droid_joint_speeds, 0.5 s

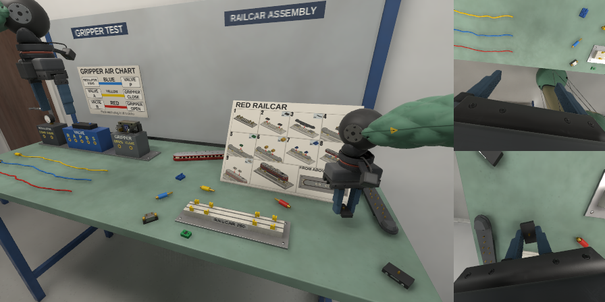R joints 113 49 -122 119 -84 71 -143, 670 -221 52, 0 -1 -100, -46 89 -1, 25. L joints 28 112 -12 131 116 -90 33, 453 505 299, 0 0 -100, 0 -100 0, 110. Torso joints 630. Base. Camera 156 -158 405, 81 42 -40, 45 -89 -3

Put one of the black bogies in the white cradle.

[0.01, 0.00, 0.00, 0.00, 0.01, 0.00, 0.00, 0.86, 0.00, 0.00, 0.00, 0.00, 0.00, 0.00, 0.00, 0.00, 0.001, 0.000, 0.000, 0.000]
